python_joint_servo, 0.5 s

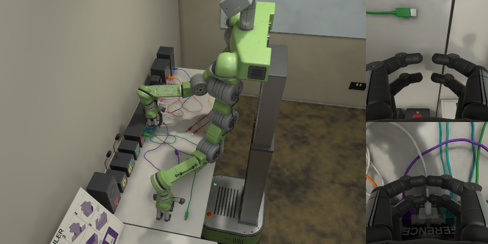R joints -20 17 26 51 135 134 61, 494 -26 893, -21 0 -98, 0 100 0, 0, tips 19 -7 130, 18 6 129, -18 9 132, -18 -7 132. L joints 61 -1 25 86 124 143 -26, 274 544 925, 0 0 -100, -1 100 0, 13, tips 19 15 130, 18 -15 131, -18 -15 130, -18 15 131. Torso joints 826. Base. Camera -32 1261 2249, 20 -69 -70, -97 -24 -4
right.servo_j([-0.347, 0.293, 0.456, 0.894, 2.358, 2.335, 1.064])
right.gripper.move(0.000)
right.move_thumb(0.019, -0.007, 0.130)
right.move_index(0.018, 0.006, 0.129)
right.move_middle(-0.018, 0.009, 0.132)
right.move_ring(-0.018, -0.007, 0.132)
left.servo_j([1.058, -0.023, 0.443, 1.506, 2.161, 2.494, -0.461])
left.gripper.move(0.013)
left.move_thumb(0.019, 0.015, 0.130)
left.move_index(0.018, -0.015, 0.131)
left.move_middle(-0.018, -0.015, 0.130)
left.move_ring(-0.018, 0.015, 0.131)
torso.move(0.826)
base.move(0.000, 0.000, 0.000)

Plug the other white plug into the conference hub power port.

right.servo_j([-0.346, 0.301, 0.455, 0.890, 2.357, 2.333, 1.065])
right.gripper.move(0.018)
right.move_thumb(0.019, -0.016, 0.131)
right.move_index(0.018, 0.017, 0.131)
right.move_middle(-0.018, 0.016, 0.130)
right.move_ring(-0.018, -0.016, 0.130)
left.gripper.move(0.014)
